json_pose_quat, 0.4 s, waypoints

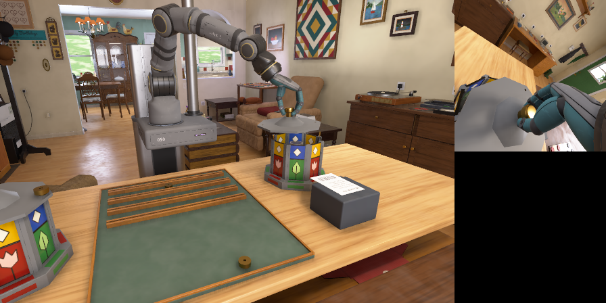R 513 294 237, 5 1 -100, 56 83 4, 16, tips 13 22 104, 18 52 105, 4 50 106. Base. Camera 1179 -197 381, -87 37 -32, 40 92 -2
{"arm": {"position": [0.513, 0.294, 0.237], "rotation": [0.022, 0.295, 0.955, 0.014], "gripper": 0.016, "thumb": [0.013, 0.022, 0.104], "index": [0.018, 0.052, 0.105], "middle": [0.004, 0.050, 0.106]}, "base": [0.000, 0.000, 0.000]}

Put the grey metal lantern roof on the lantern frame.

{"arm": {"position": [0.493, 0.346, 0.232], "rotation": [0.021, 0.214, 0.977, 0.014], "gripper": 0.001, "thumb": [0.014, 0.031, 0.102], "index": [0.017, 0.047, 0.104], "middle": [0.004, 0.045, 0.104]}}
